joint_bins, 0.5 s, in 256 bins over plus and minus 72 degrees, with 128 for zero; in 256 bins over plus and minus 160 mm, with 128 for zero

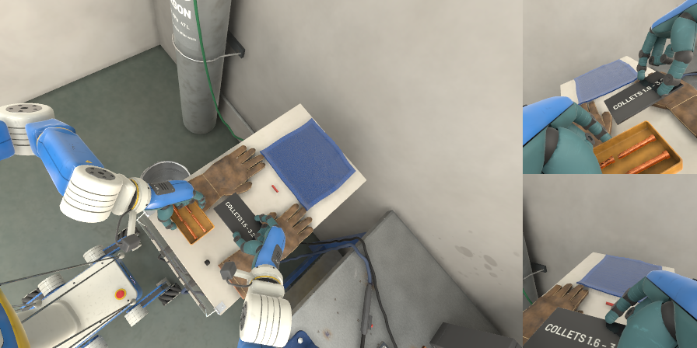R joints 31 61 -21 112 71 -58 53, 588 -183 111, 0 60 -80, 100 0 0, 32, tips 15 14 125, 15 77 126, 6 45 63. L joints 48 22 -43 121 27 -97 80, 497 -72 97, 1 -37 -93, -100 0 -1, 41, tips 16 -9 124, 15 -84 126, 6 -45 63. Torso joints 729. Base. Camera 453 -176 728, 36 11 -92, 75 -63 22

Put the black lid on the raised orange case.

106 140 144 153 131 132 139 45 128 128 128 128 128 128 128 128 128 128 128 128 128 128 128 128 68 128 128 128 128 128 128 128 128 128 128 128 128 128
